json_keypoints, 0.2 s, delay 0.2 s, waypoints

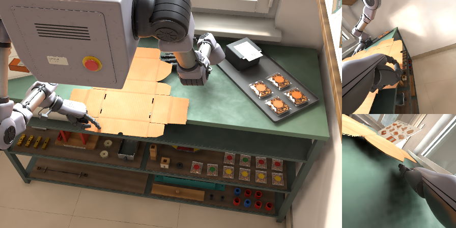R 504 -188 763, 10 28 -95, 33 90 30, 28, tips 55 104 75, 30 140 101, 5 154 102, -20 144 98, -44 120 88. L 103 146 786, -13 -17 -98, -31 94 -12, 0, tips 32 -78 95, 26 -111 121, 5 -40 64, -11 -37 59, -27 -37 55. Base. Camera -691 -343 1866, 64 11 -76, 15 -99 -2
{"right": {"points": [491.7, -221.6, 877.9, 495.9, -209.3, 756.1, 511.7, -166.0, 770.7], "thumb": [55.2, 103.8, 74.5], "index": [29.9, 140.4, 100.7], "middle": [5.0, 153.8, 101.6], "ring": [-20.0, 144.2, 98.0], "little": [-43.8, 120.0, 88.2]}, "left": {"points": [118.2, 166.4, 903.0, 99.6, 155.5, 784.5, 105.9, 136.7, 786.9], "thumb": [32.3, -77.9, 94.6], "index": [26.5, -110.5, 121.2], "middle": [5.0, -40.3, 63.7], "ring": [-11.2, -37.3, 58.9], "little": [-26.9, -36.5, 54.6]}, "base": [0.0, 0.0, 0.000]}

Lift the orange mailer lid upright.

{"right": {"points": [497.6, -188.9, 875.8, 501.4, -176.3, 754.1, 516.7, -132.7, 768.7], "thumb": [55.3, 103.5, 74.5], "index": [30.7, 143.0, 97.2], "middle": [5.0, 153.4, 101.9], "ring": [-20.4, 144.3, 97.9], "little": [-44.4, 122.2, 85.1]}, "left": {"points": [118.9, 166.1, 903.4, 100.3, 155.4, 784.9, 106.6, 136.6, 787.3], "index": [26.3, -110.9, 121.3], "middle": [5.0, -40.3, 63.6], "ring": [-11.1, -37.4, 58.9], "little": [-26.9, -36.0, 55.5]}, "base": [0.0, 0.0, -0.001]}
